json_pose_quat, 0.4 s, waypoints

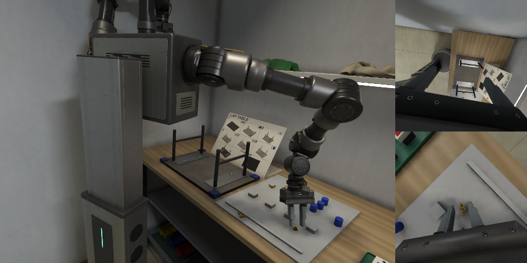R 209 -573 38, -27 -21 -94, -62 79 0, 30. L 450 260 644, 0 0 -100, 90 -44 0, 110. Base. Camera -601 -594 573, 83 47 -29, 51 -86 6
{"right": {"position": [0.209, -0.573, 0.038], "rotation": [0.164, 0.323, -0.930, 0.058], "gripper": 0.030}, "left": {"position": [0.450, 0.260, 0.644], "rotation": [0.002, -0.848, -0.531, 0.001], "gripper": 0.110}, "base": [0.000, 0.000, 0.000]}

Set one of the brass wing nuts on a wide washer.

{"right": {"position": [0.209, -0.573, 0.025], "rotation": [0.164, 0.326, -0.929, 0.059], "gripper": 0.022}}
